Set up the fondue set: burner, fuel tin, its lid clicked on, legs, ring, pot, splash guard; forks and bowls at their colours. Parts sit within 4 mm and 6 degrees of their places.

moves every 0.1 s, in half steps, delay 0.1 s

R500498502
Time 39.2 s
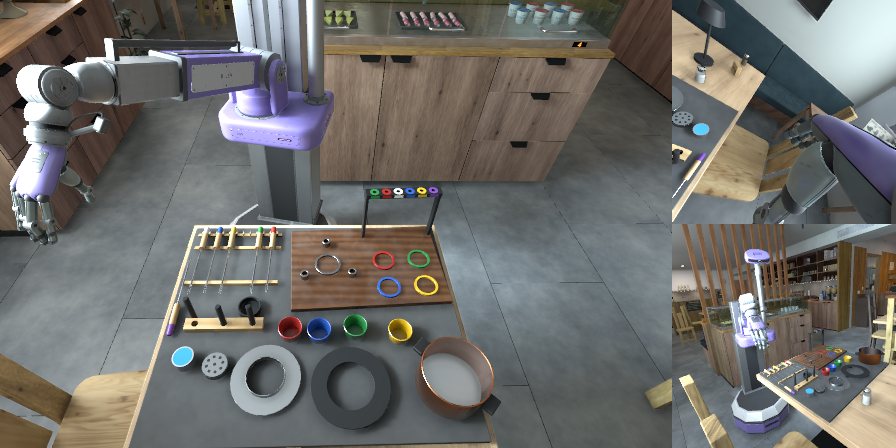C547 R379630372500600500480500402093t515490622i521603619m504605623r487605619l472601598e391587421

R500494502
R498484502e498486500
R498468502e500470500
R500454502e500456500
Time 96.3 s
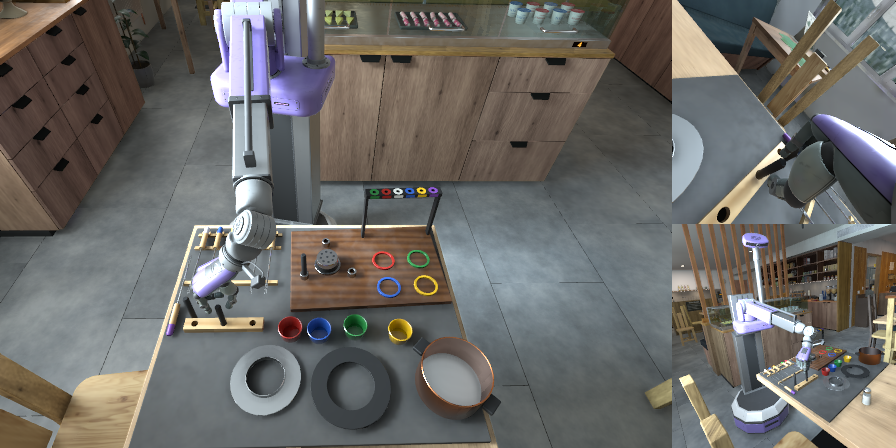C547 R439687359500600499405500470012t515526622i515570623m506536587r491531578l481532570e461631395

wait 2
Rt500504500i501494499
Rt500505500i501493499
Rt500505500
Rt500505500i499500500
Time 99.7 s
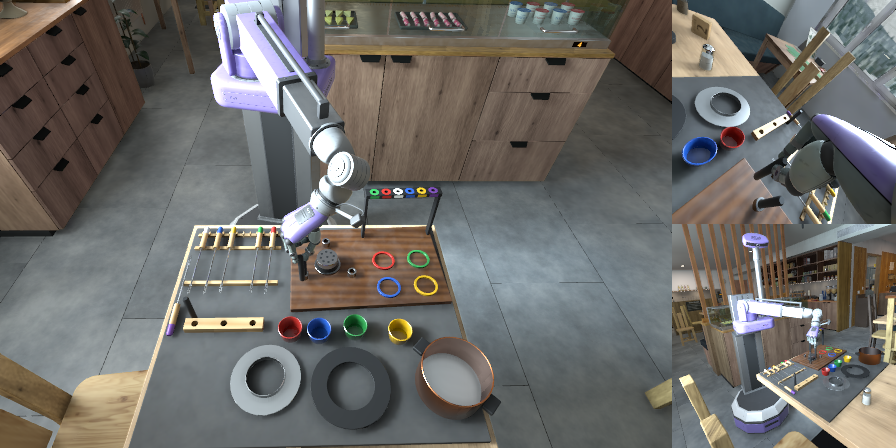C547 R490668382500600499407499463000t515540622i516563622m507533572r492528565l484531557e505614420

R598494546502496498500
R587498542502496498500
R568504532
R550508523
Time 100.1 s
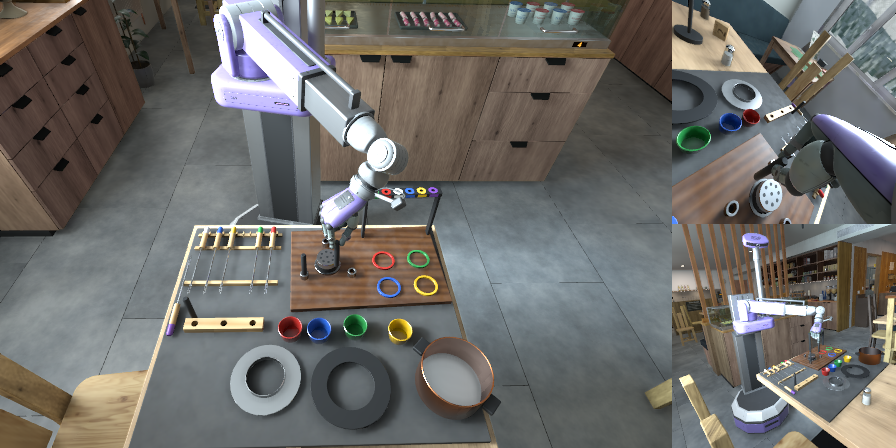C547 R510667391500600499408500461000t515540622i516563622m507532571r492528565l484531556e520614427

R530510514
R515508508
R503506504500498500500
hold
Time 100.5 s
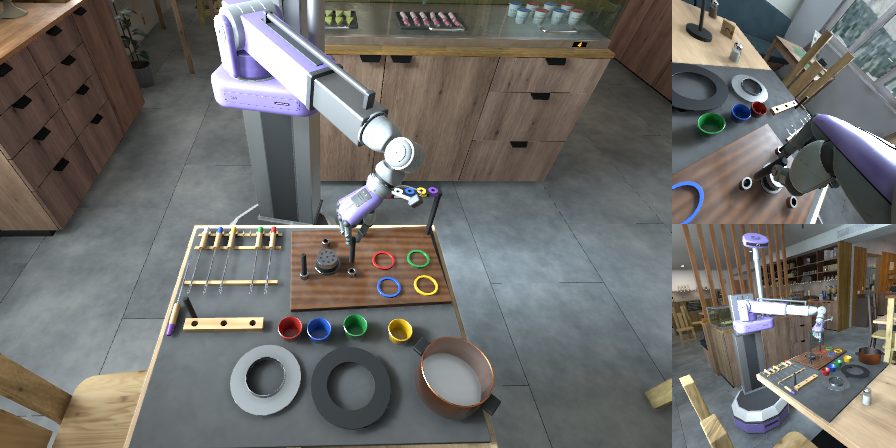C547 R516669394500600500408500461000t515540622i516563622m507532571r492528565l484531556e524616428

hold
hold
hold
hold
R503498504
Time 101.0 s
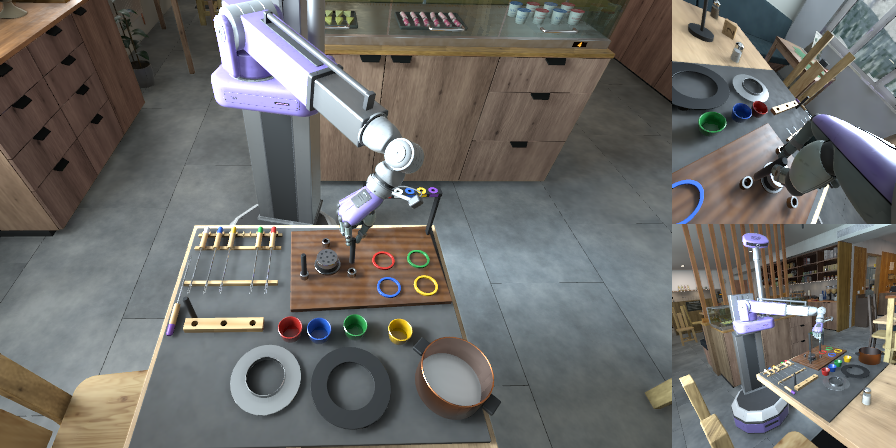C547 R516669394500600500408500460000t515540622i516563622m507532571r492528565l484531556e524616428

R507498505498500502500
hold
R502498502498500500500
hold
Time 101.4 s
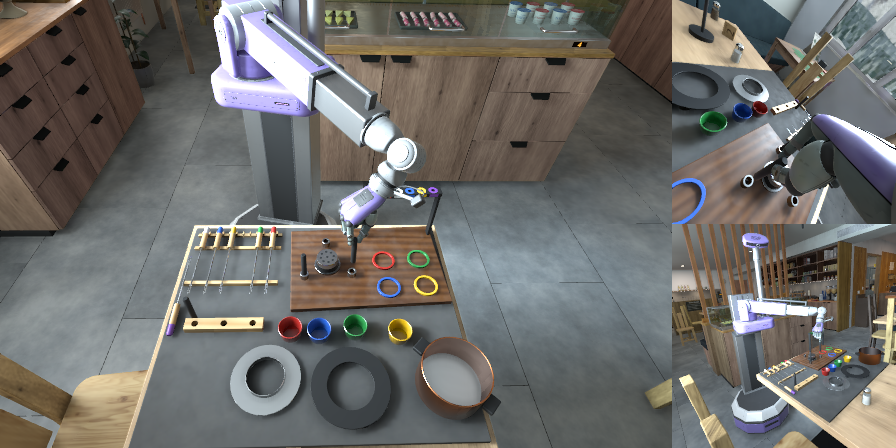C547 R517670394499600499408498460000t515540622i516563622m507532571r492528565l484531556e525616429

hold
hold
hold
hold
R498514502
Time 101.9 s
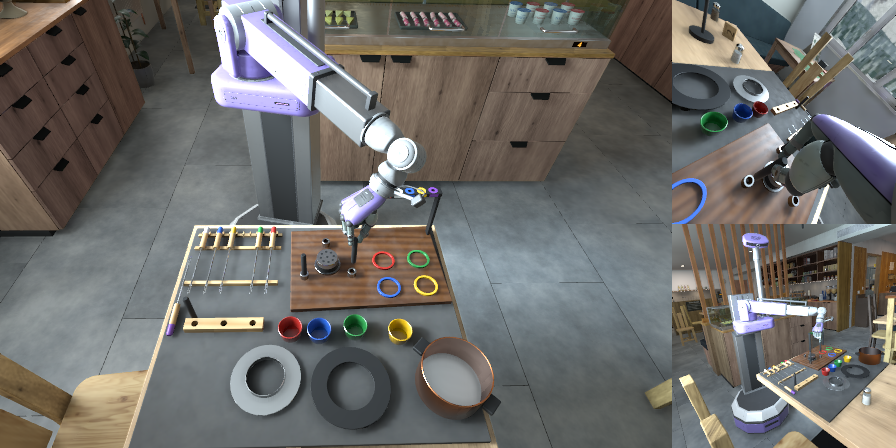C547 R517670394499600498408499460000t515540622i516563622m507532571r492528565l484531556e525616429

R496530503
R496534503
R496528503
R498522500
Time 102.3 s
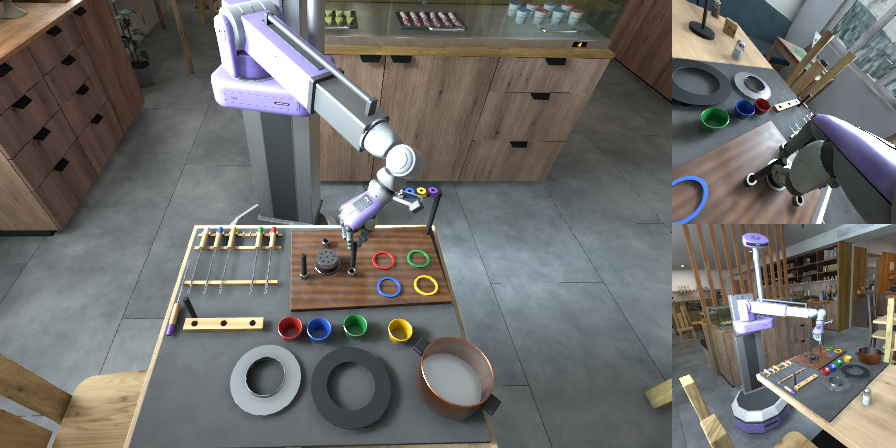C547 R516675394499600498408498460000t515540622i516563622m507532571r492528565l484531556e525622429

R498516500
R498512500
R498508502
hold
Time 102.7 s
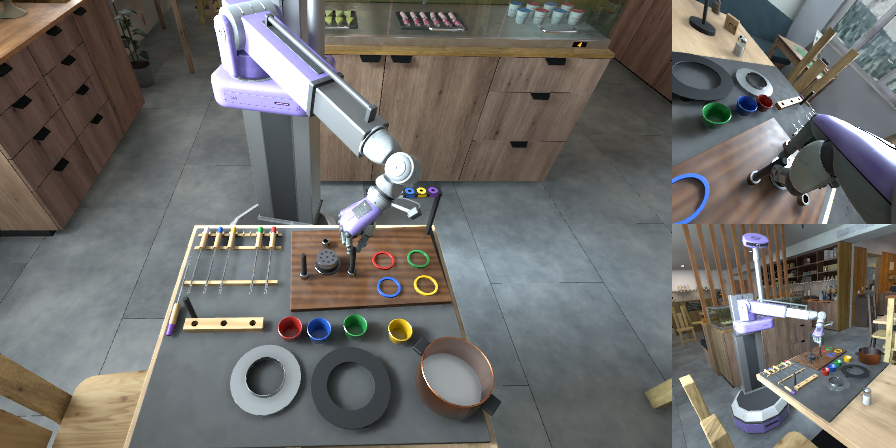C547 R516679394499600498408499460000t515540622i516563622m507532571r492528565l484531556e525625429

hold
hold
R500504500498500502500
R500510500496500503500
R500512502
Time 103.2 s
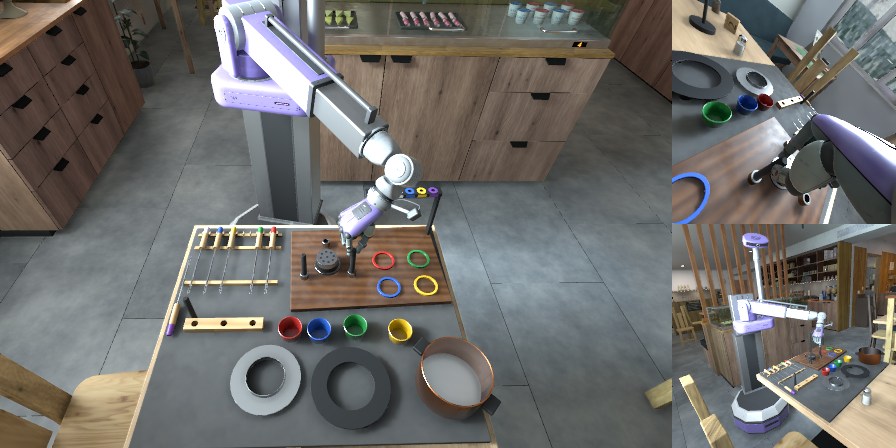C547 R517680394498600498408497460000t515540622i516563622m507532571r492528565l484531556e526626429

R500510502
hold
hold
hold
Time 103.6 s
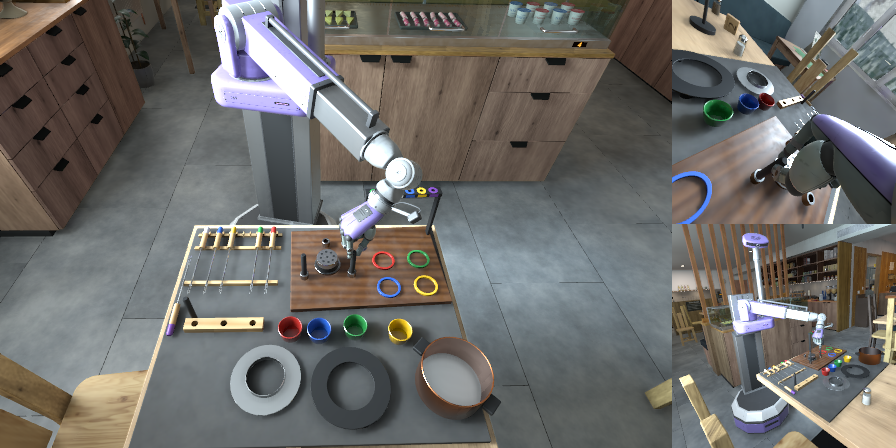C547 R517682394498600497408497460000t515540622i516563622m507532571r492528565l484531556e526627430

Rt502512496i501490498
Rt501504499i501497500r500500499l500500501
Rt500499500i500501500r500499500l501500500
Rr499500500l501500500
Rt500500499i500501500r500500499l501500500
Rt500500499i500501500l500500501
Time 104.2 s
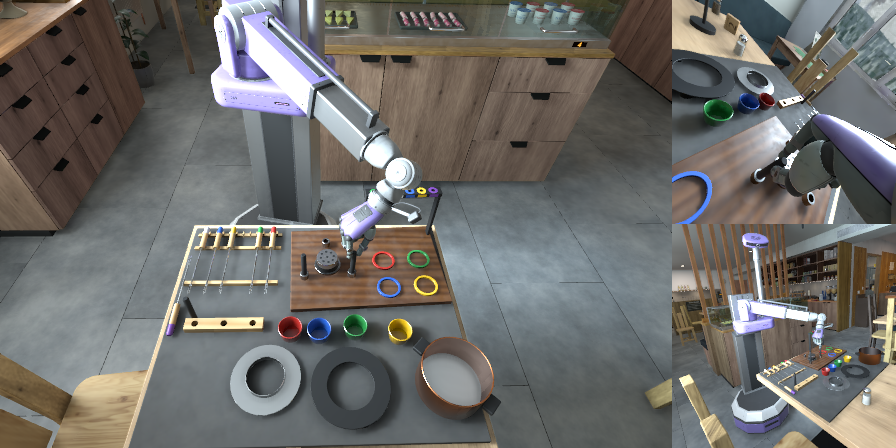C547 R517682394498600497408497460000t516537622i516565623m507532570r492528565l484531556e526627430

Rt500497499i499503500r500500499l500500501
Rt500491500i499507501m500500503r500500503l500500505
Rt499488500i499508500m500501507r500500505l499500505
Rt500491500i500505500m500500509r499502508l499501509
Ri500501500m500502510l499501506
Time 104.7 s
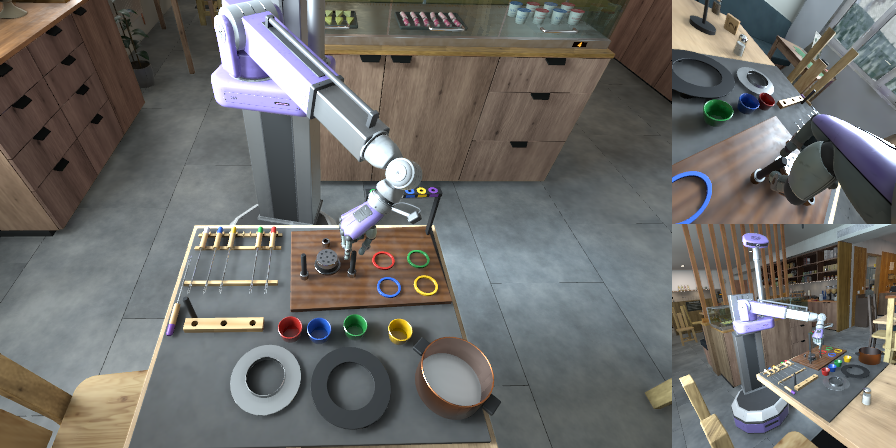C547 R517682394498600497408497460010t515527622i515572623m507533577r492528570l483531562e526627430

Rt500499500i500498500m500502506r499501503l500500503
Rm500503505r500501503l500501502
Ri500498500m500501503r500501503l500501502
Rm499501503r500501503l500501502
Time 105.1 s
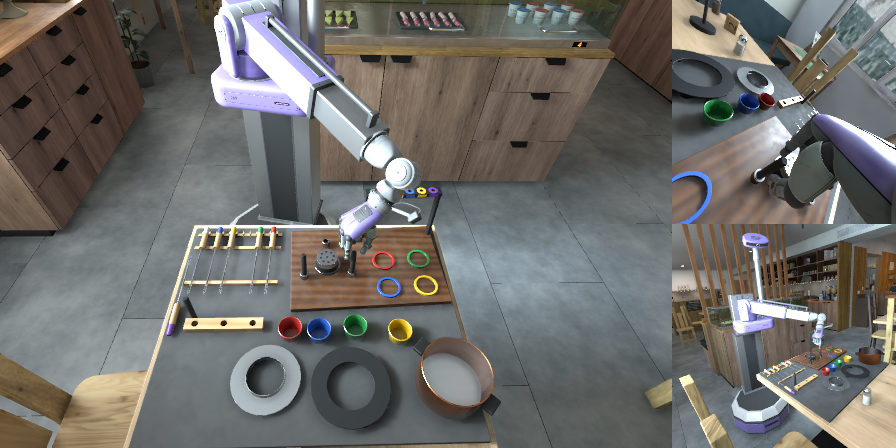C547 R517682394498600497408497460012t515526622i515570623m507535585r492530576l482532566e526627430

Rm499501502r500501502l500501505
hold
Rm500501501
R498492500l500500501
R498482500
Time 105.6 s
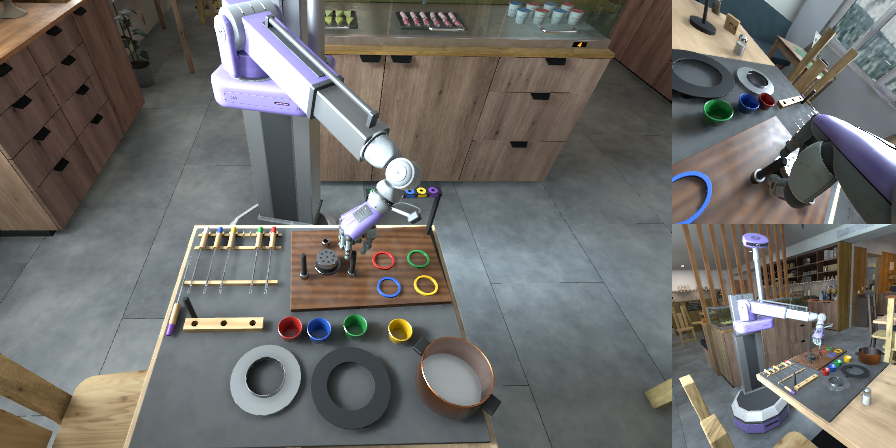C547 R517682394498600497408497460012t515526622i515569623m506536586r492531578l482533570e526627430

R500472502
R503468504
R511474506
R518486510
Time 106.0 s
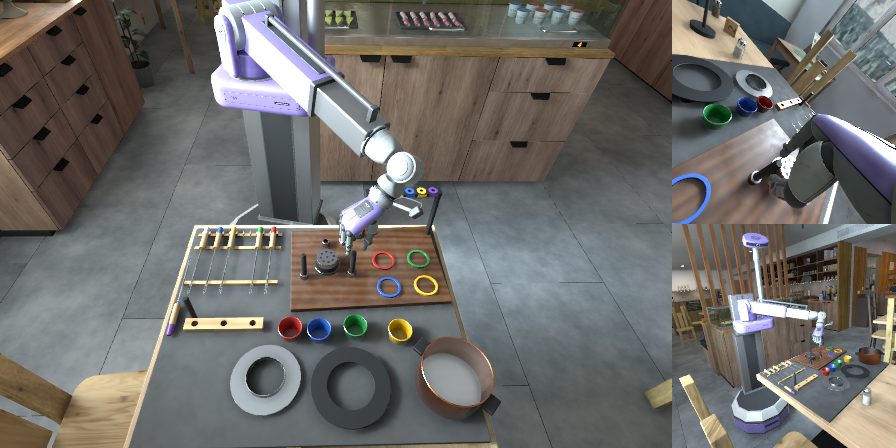C547 R517677395498600497408497460012t515526622i515569623m506536587r492531578l482532570e527622430

R518500510
R509508507
R503512504
R498512500
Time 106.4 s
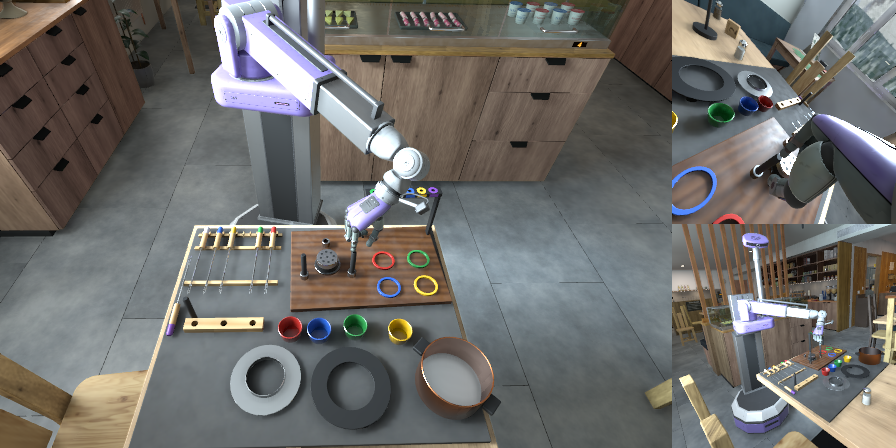C547 R520677396498600497408497460012t515526622i515569623m506536587r492531578l482532570e529624431

R498512500
R498510500
R500508502
R500508500
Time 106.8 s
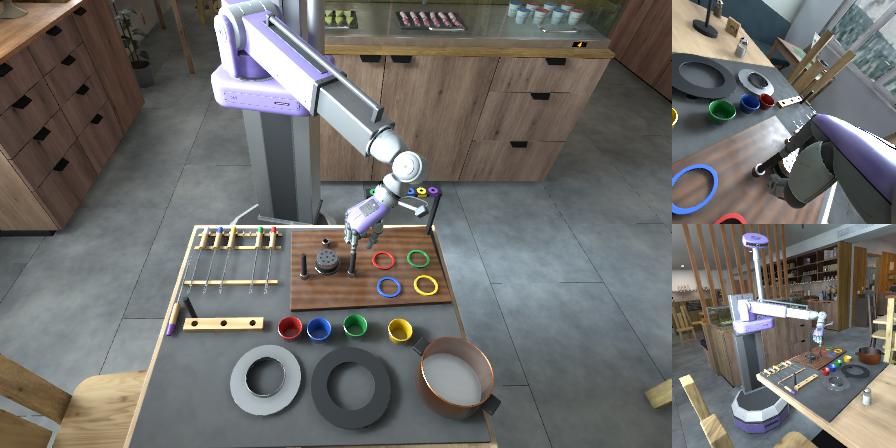C547 R520679396498600497408496460012t515526622i515569623m506536587r492531578l482532570e529625431

hold
hold
hold
R498494502
R496482501
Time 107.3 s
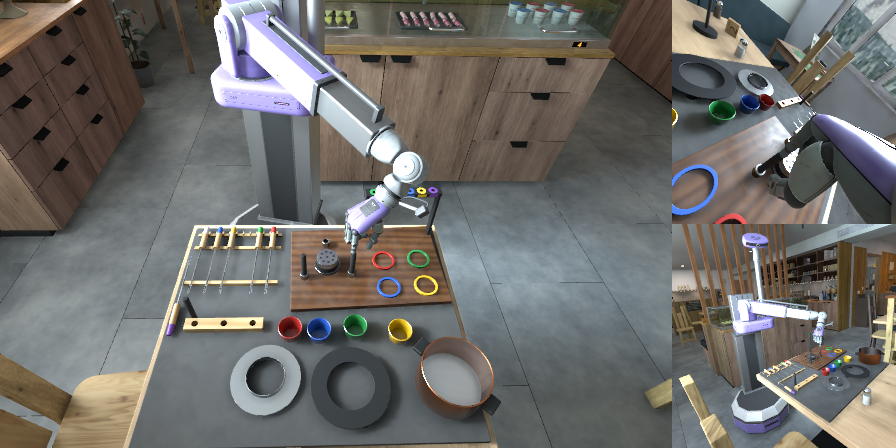C547 R520679396497600496408496460012t515526622i515569623m506536587r492531578l482532570e530625431

R481470493502502500500i500500499
R461464486500504500500i500500499
R432470476500506498500i500501500
R408480469500508498500
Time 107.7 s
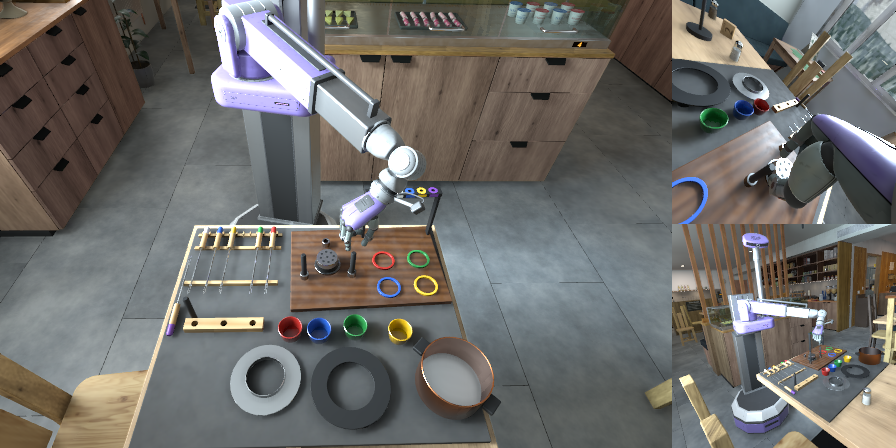C547 R513673393498600497407497462012t515526622i515569622m506537587r492531578l482532570e523620428

R396490467502508500500i500500501
R396494467500508500500
R396496467500508500500
R396498467500508500500
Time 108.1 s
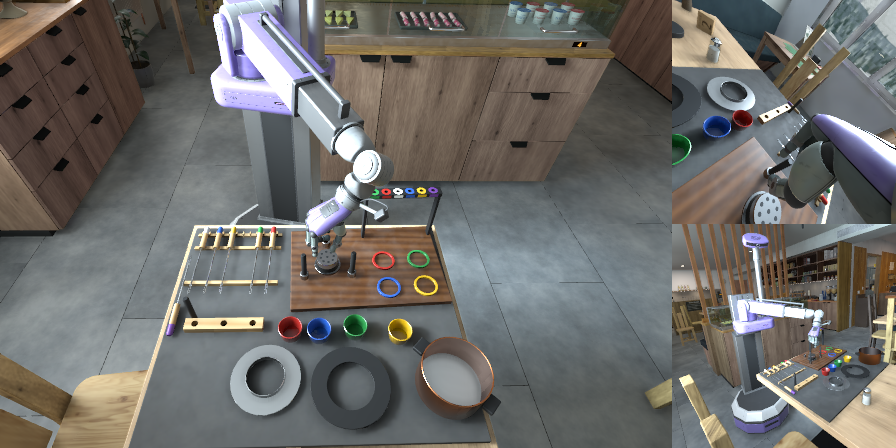C547 R492672386499600498405498468012t515526622i515569623m506537587r492531578l482532570e506618421

R394500467500508500500
R394500469500508500500
R394500469500508500500
R396502469500508500500
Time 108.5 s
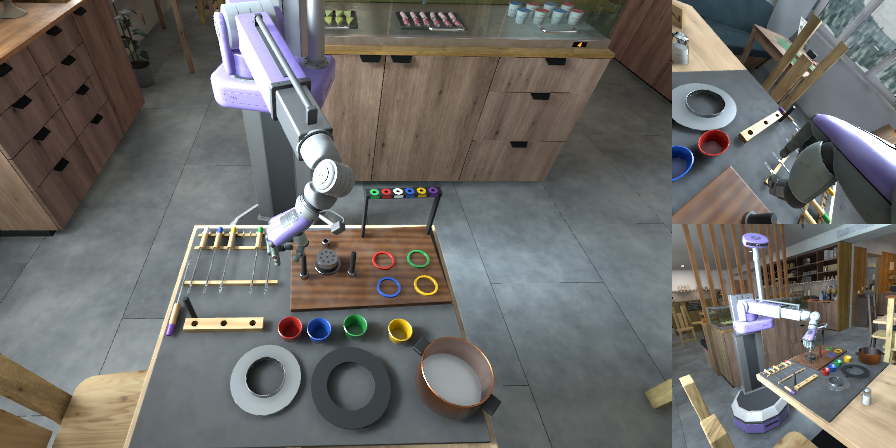C547 R471672379499600499404499473012t515526622i515569623m506537587r492531578l482532570e488618414

R396502469500508500500
R394504469500508500500
R395504471500508500500
R395506471498508500500
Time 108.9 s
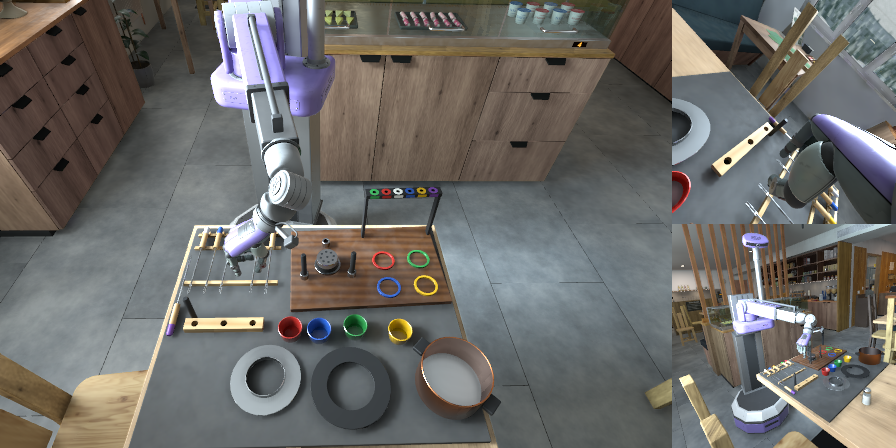C547 R449673372500600500402500479012t515526622i515569623m506537587r492531578l482532570e470619406

R397508473500508502500
R399510473500506502500
R408512477500506500500
R422514481498506500500
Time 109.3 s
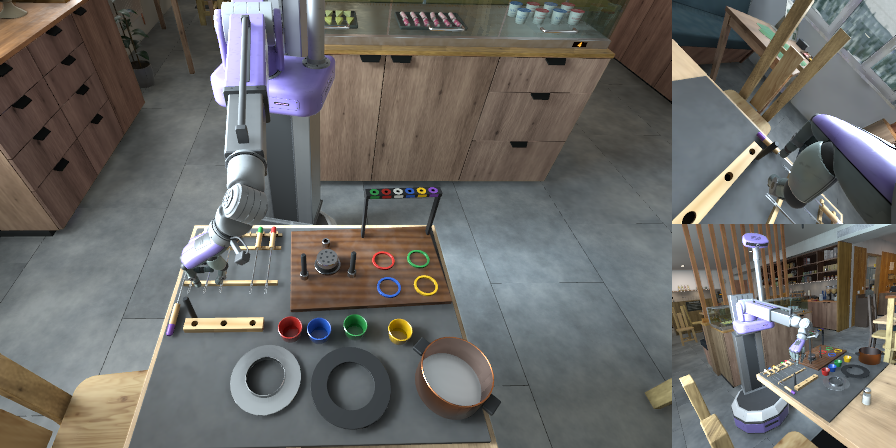C547 R429676366500600500401500483012t515526622i515569623m506537587r492531578l482532570e454621399

R444514488498504500500
R458512492500504500500
R477510497
R488506500
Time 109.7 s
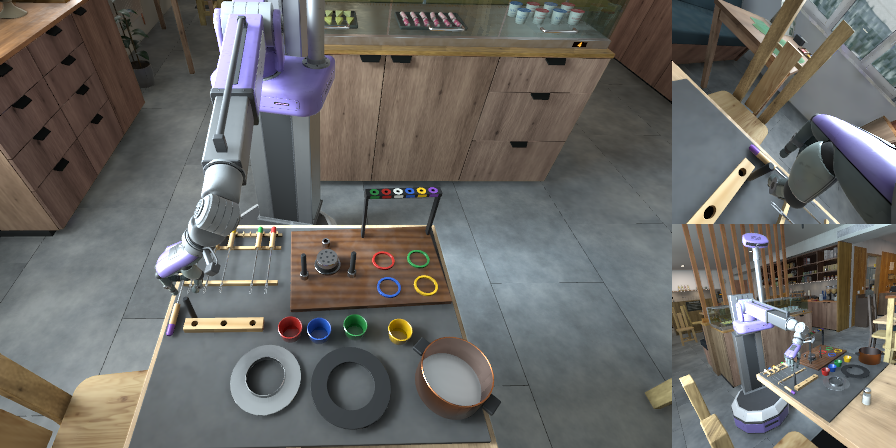C547 R420679364501600500401501486012t515526622i515569623m506537587r492531578l482532570e446623396

hold
R498500502
hold
hold
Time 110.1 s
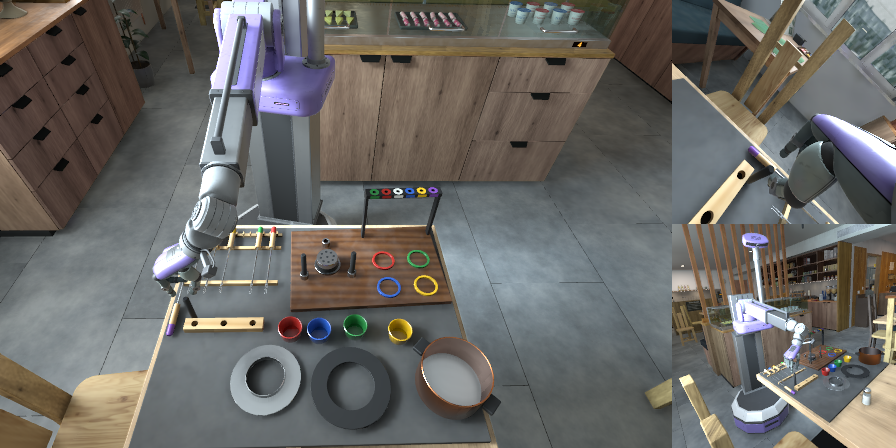C547 R420679364500600500401500486012t515526622i515569623m506537587r492531578l482532570e446624396

hold
R498508502
R500520502498500502500
R500528502
R500530502
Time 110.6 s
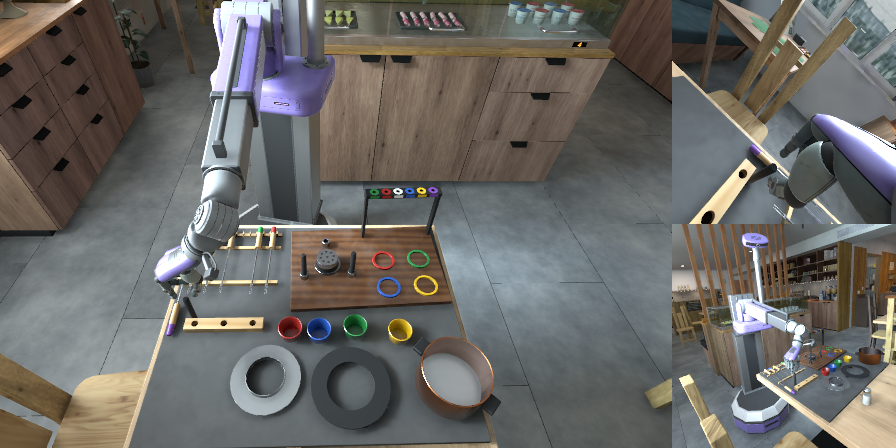C547 R420683364499600499401499486012t515526622i515569623m506537587r492531578l482532570e446628396

R498526502
R498520502
hold
hold
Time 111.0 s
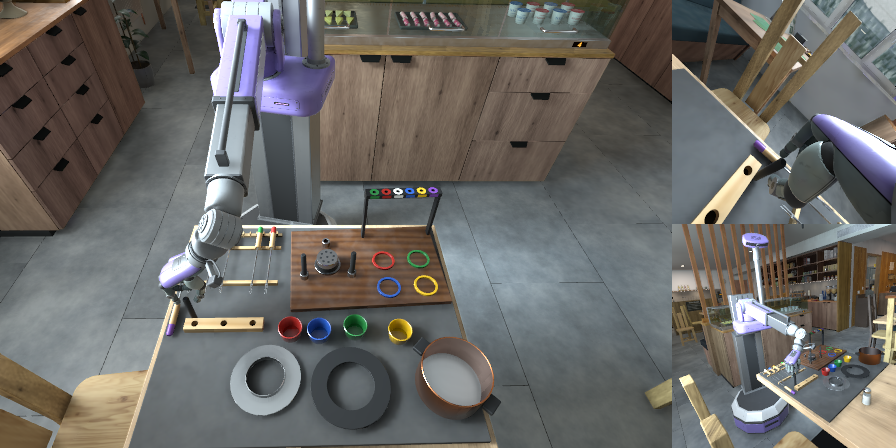C547 R420688364499600499401499486012t515526622i515569623m506537587r492531578l482532570e446631396

R498498502
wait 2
Rt500503500i500495499
Rt500505500i501493499
Ri500495499
Rt500504500i500500501
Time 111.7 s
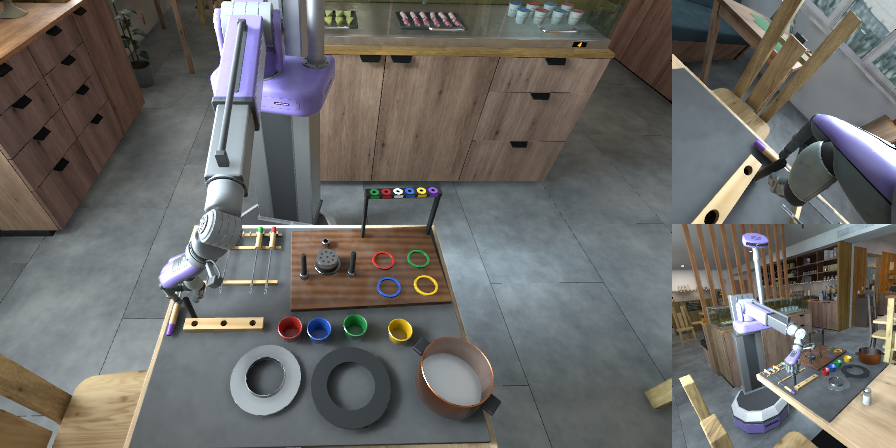C547 R420688364499600499401499486005t515530622i516563622m506537587r492531578l482532570e446631396

Rt500504500
Rt500504500i500501500
Rt500504500i500498500
Rt500504500
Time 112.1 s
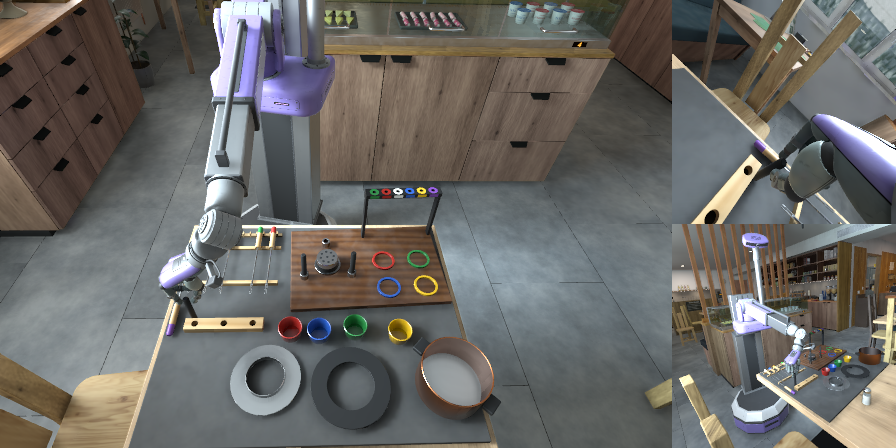C547 R420688364499600499401499486001t515534622i516564622m506537587r492531578l482532570e446631396

Rt500504500i500499500
Rt500504500i501498500
Rt500499500i501495499
Rt500503498i500496499
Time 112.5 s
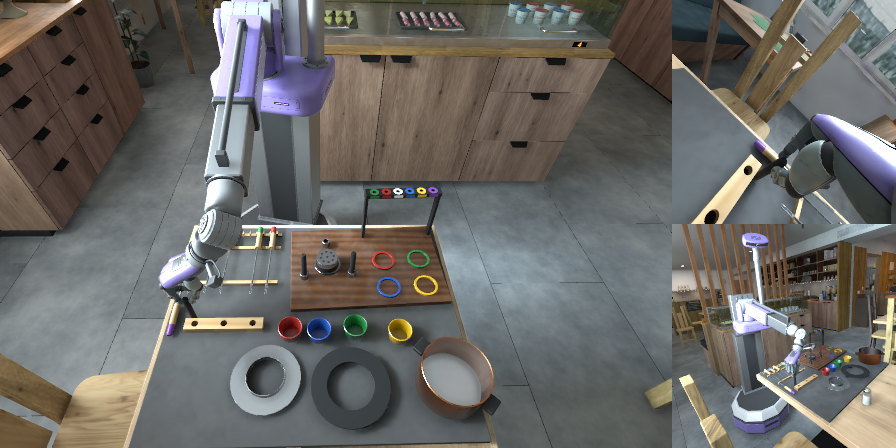C547 R420687364499600499401499486000t515537622i516563622m506537587r492531578l482532570e446631396

Rt501509496i501491498m500499497r500499496l501499498
Rt502516494i502487497m500498496l502499496
R498494502t502515494m500498496r500499496
R498486502i502486496m501498496r500499496l502499496
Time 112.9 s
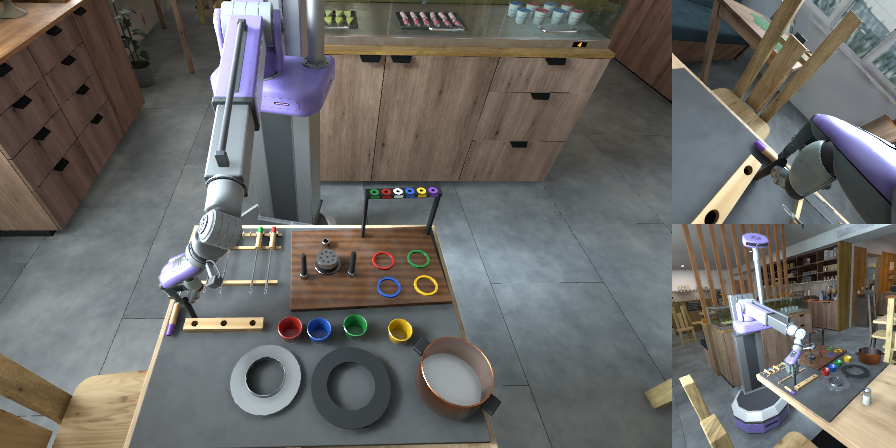C547 R420687364499600499401499486000t515538621i516561622m506535583r492531575l483531567e446631396

R501474504t502515494m501498496r500499496l501499496
R505462507m500499496r500499496l501499496
R524458525m500499496r500499496l501500496
R552464551m500499496r500499496l501500497
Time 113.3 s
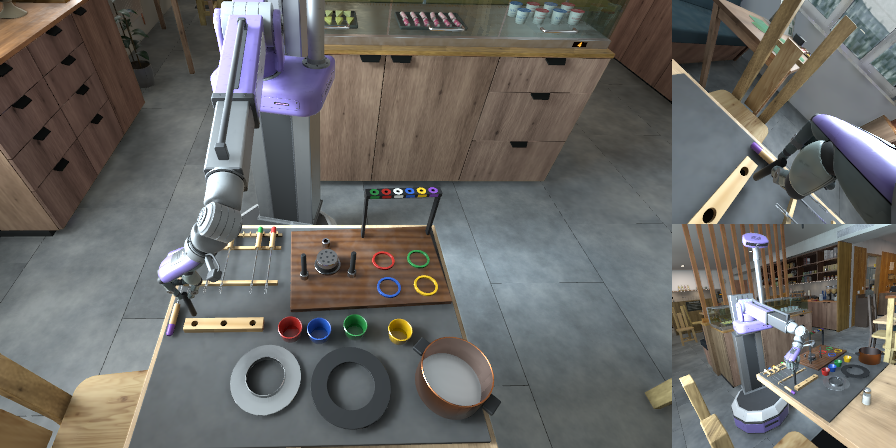C547 R422681366499600499401499486000t515538621i516561622m507533579r492529571l483530562e448626398

R577468569m500499496r500499496l501500497
R588470572500498500500m500499496r500499496l500500498
R591472569m500499496r500500496
R591474567502496498500
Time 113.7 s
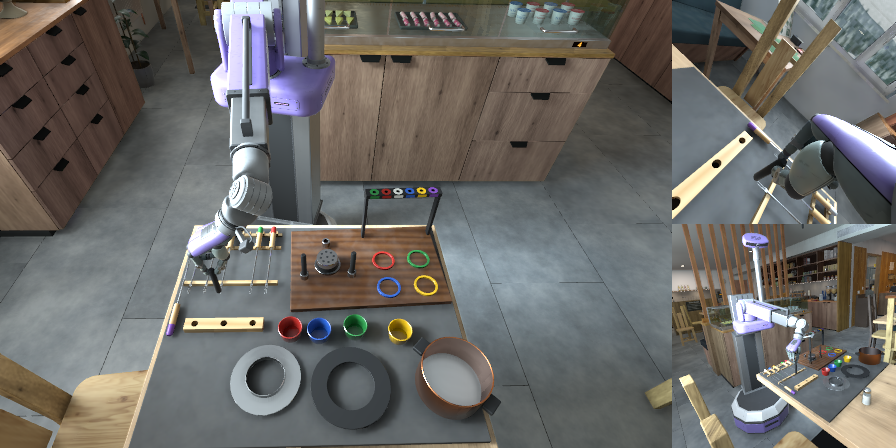C547 R439675380499600499401499485000t515538621i516561622m507532574r492528567l483530558e462621413

R593474567502496498500m500500497r500500497l500501499
R595476565502496498500
R597478564502496500500
R599480564500496500500
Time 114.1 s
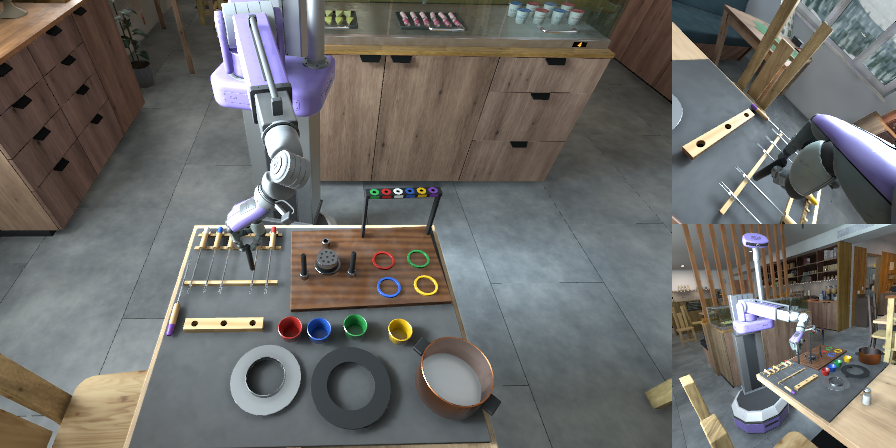C547 R458670393499600499402499482000t515538621i516561622m507532571r492528565l483531557e478616426

R596482562500496498500
R594484563502496498500
R597488564502496498500
R597490564502496498500
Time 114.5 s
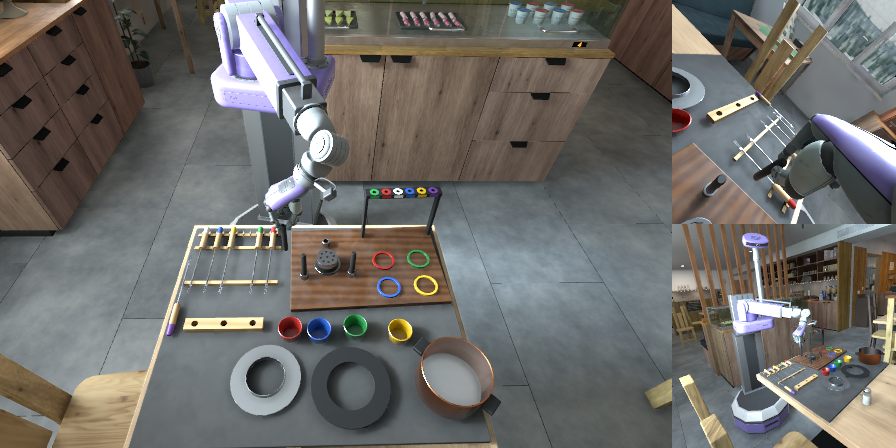C547 R478667406499600499402499479000t515538621i516561622m507532571r492528565l483531557e493614438

R590494561
R579500553502498500500
R563504541502498500500
R547508531500498498500
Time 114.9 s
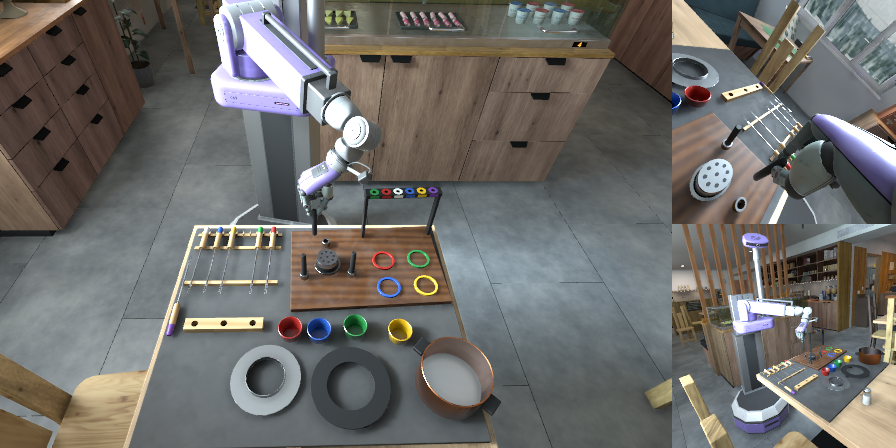C547 R494667417499600499403498478000t515538621i516561622m507532571r492528565l483531557e506614447

R529510520500498498500
R514510510
R505506503
hold
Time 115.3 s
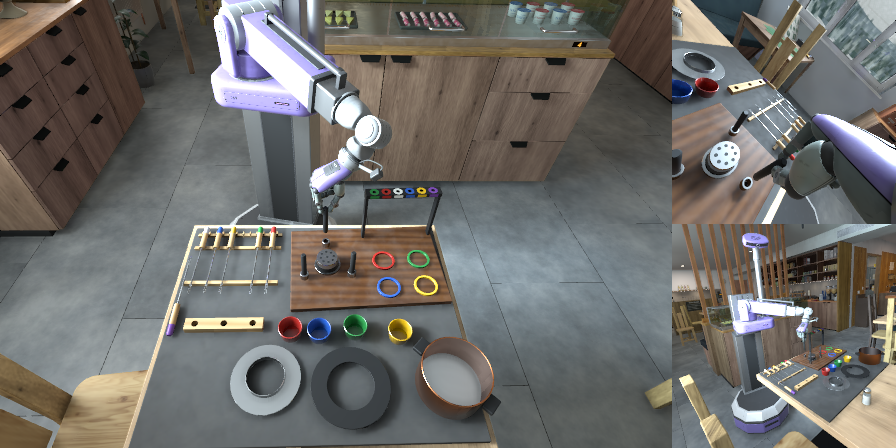C547 R499669420499600499403499477000t515538621i516561622m507532571r492528565l483531557e509615450

hold
hold
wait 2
R498516502
R496534503
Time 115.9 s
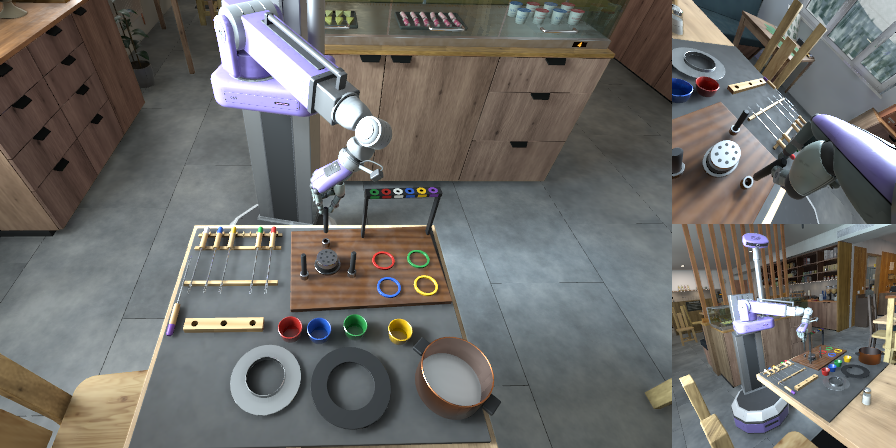C547 R499670420499600499403499477000t515538621i516561622m507532571r492528565l483531557e509616450

R498538502
R498530502
R498522502
R498518500
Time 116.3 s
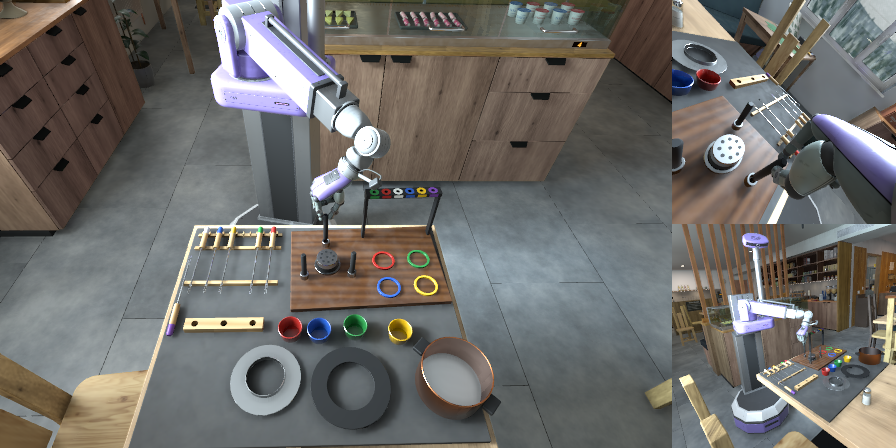C547 R499677420499600499403499477000t515538621i516561622m507532571r492528565l483531557e509622450

R498512500
R498508500
hold
Rt503515494m500500499r499501498
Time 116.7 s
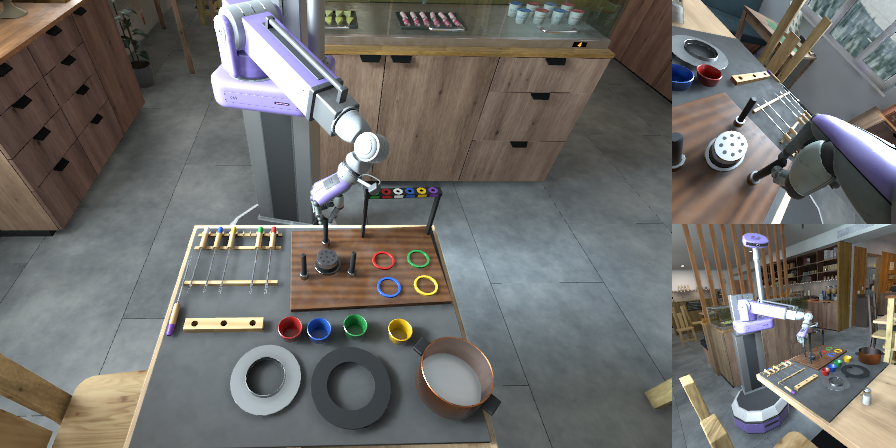C547 R499680420499600499403499477000t515538621i516561622m507532571r492528565l483531557e510624450

hold
hold
R500504502501500504500
R502510502499498506500
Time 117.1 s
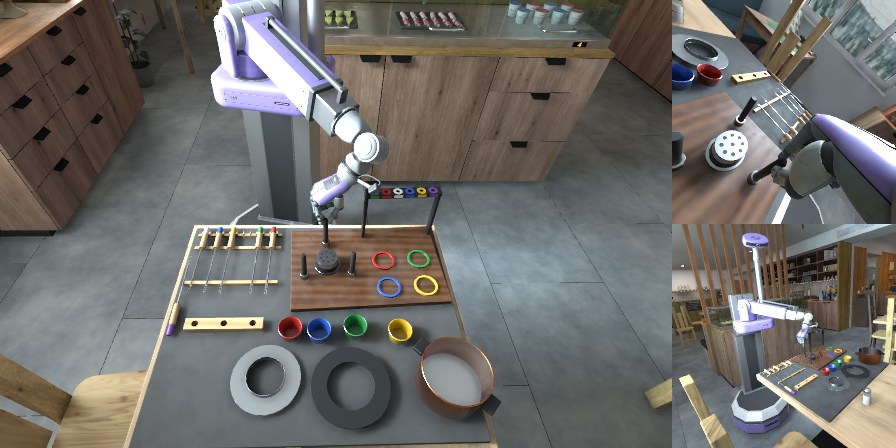C547 R499680420499600499403499477000t516538621i516561622m507532570r492529564l483531556e510624450

R502512502
R500510500
R498506500
hold
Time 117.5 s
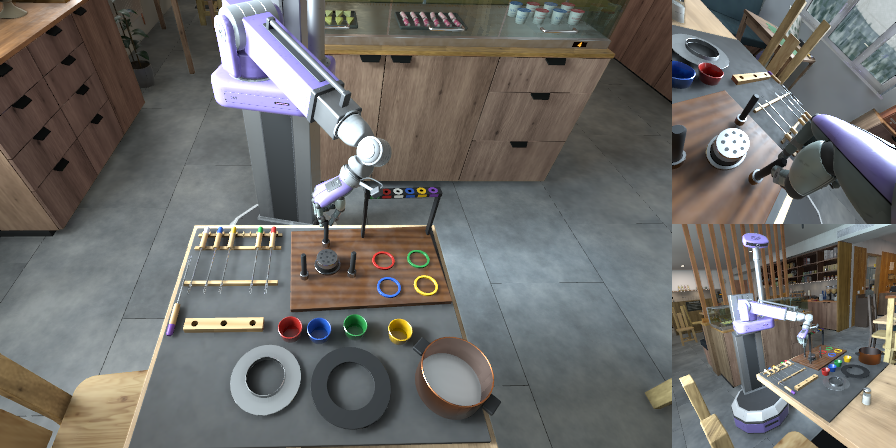C547 R499683420497600499403496476000t516538621i516561622m507532570r492529564l483531556e511627450

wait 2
Rt501508497i501493498r500500499
Rt500501500i500501500r500500501l499500500
Rt500499500r499500500l499500500
Rr500500499l501500500
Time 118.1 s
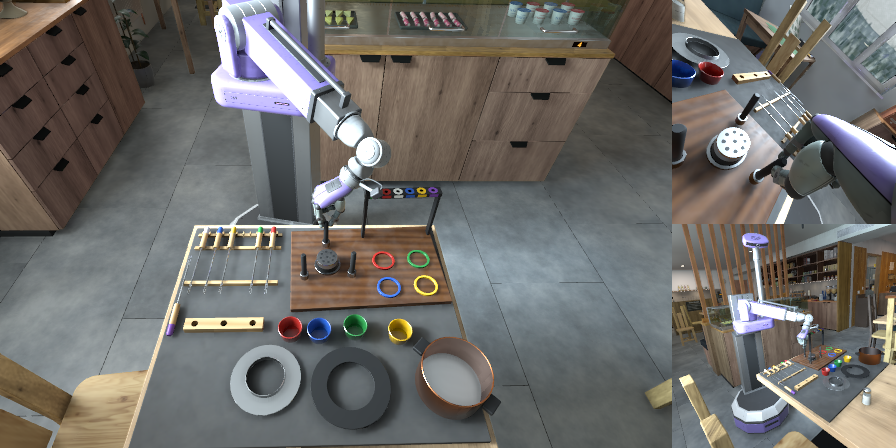C547 R499683420497600499403496476000t515537622i516563622m507532570r492529564l482531556e511627450

Rt500499500i500499500r500500499l501500500
Rt500499500i500501500
Rt500494500i499505501m500500501r500500501l500500501
Rt500489500i499508501m500500503r500501507l500500505
Rt500491500m500502511r500501506l500500509
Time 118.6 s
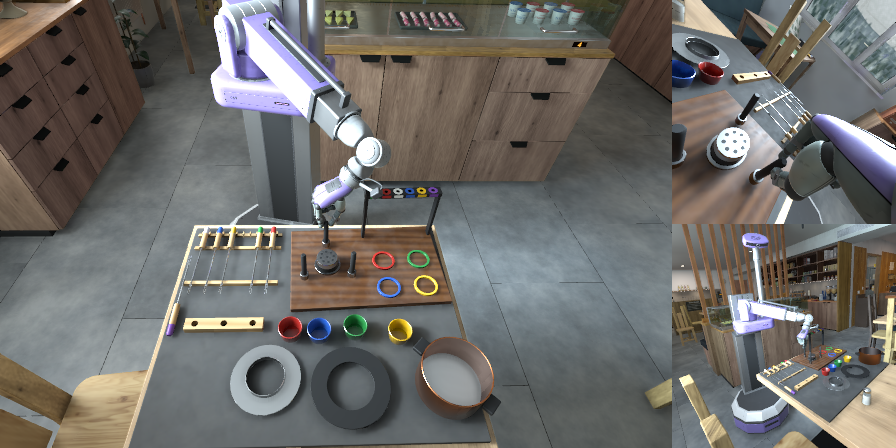C547 R499683420497600499403496476001t515533622i515566623m507532571r492529565l482531557e511627450

Ri500503500m500501508l500501510
Ri500499500r500501503l501500506
Rm500501505r500501503l501501505
Rm500501505r499501503l501501504
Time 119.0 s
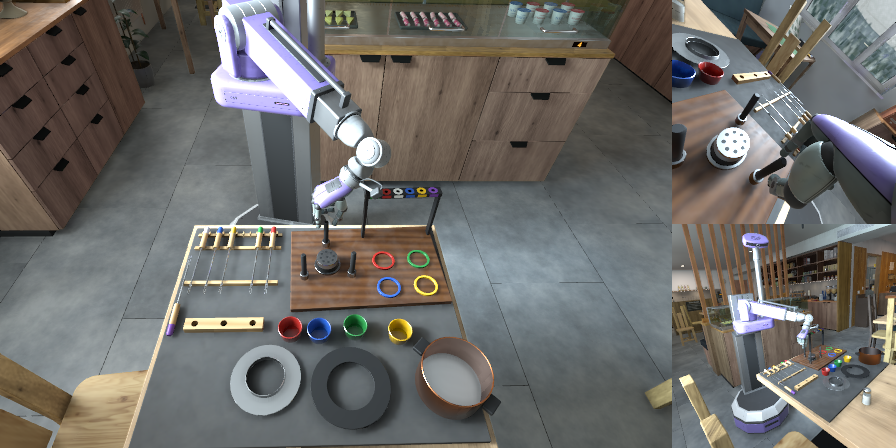C547 R499683420497600499403496476011t515526622i515570623m507533580r492530572l482531566e511627450

Rr499501503
Rm499502504r499501503
Rr500500502l500501502
Rr500500502
R498496500m500501501
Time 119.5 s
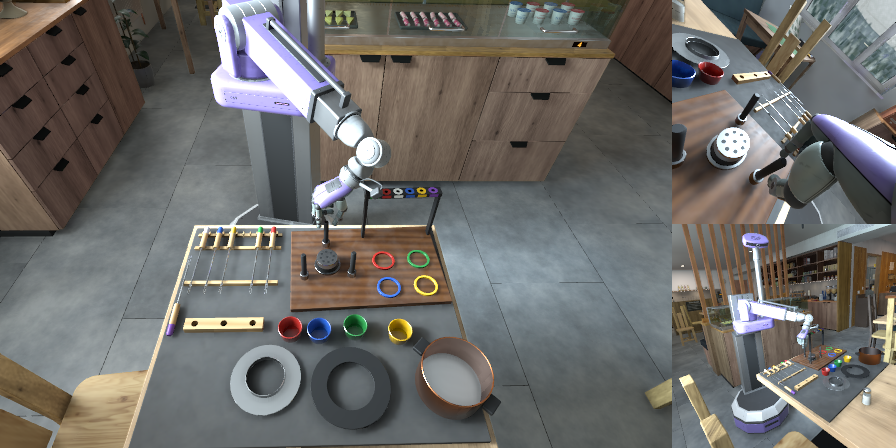C547 R499683420497600499403496476012t515526622i515569623m506536586r491531578l481532570e511627450

R498488500
R498478502
R502470502
R509468503
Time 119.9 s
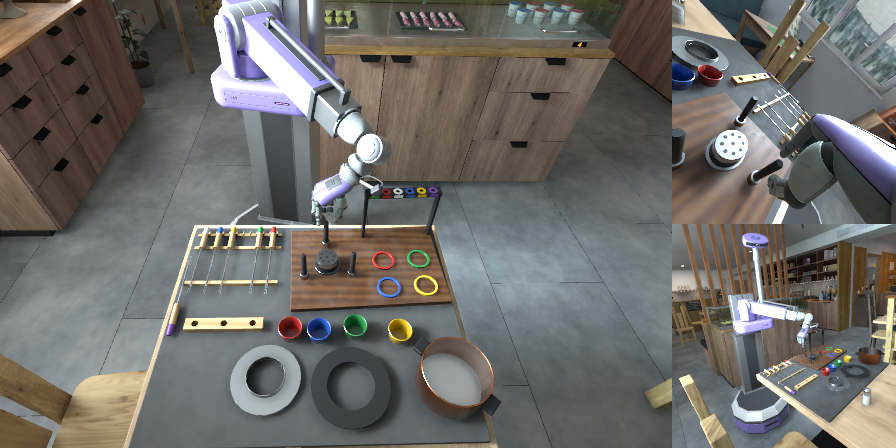C547 R499679420497600499403496476012t515526622i515569623m506536587r491531578l481532570e511624450

R519478503
R523494507
R517506506
R507512503
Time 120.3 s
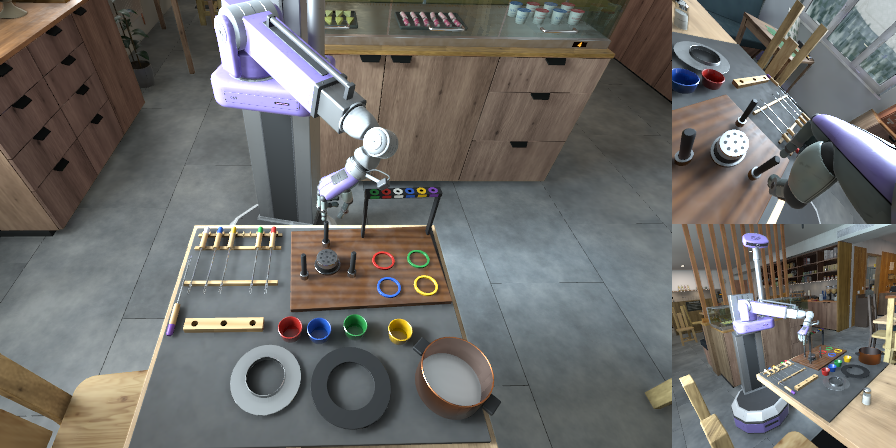C547 R503677421497600498403496476012t515526622i515569623m506536587r491531578l481532570e515622451

R500512500
R498510500
R498510500
R498512500
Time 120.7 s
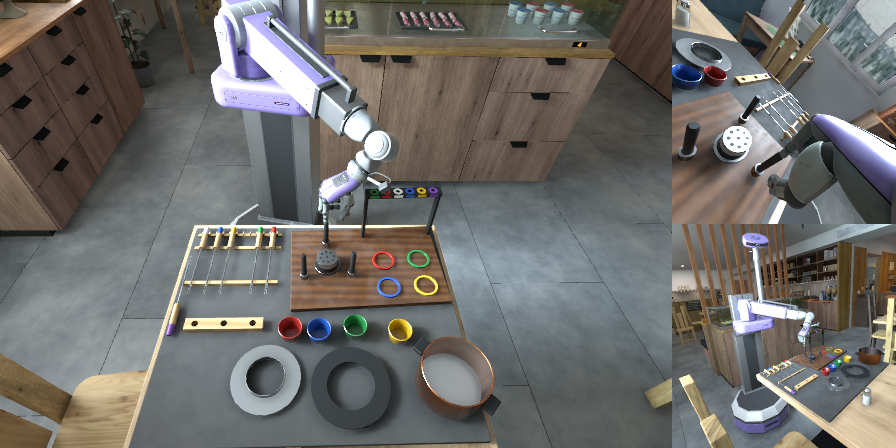C547 R503679421496600498403496476012t515526622i515569623m506536587r491531578l481532570e515624451

Ri500501500
R500510500
hold
hold
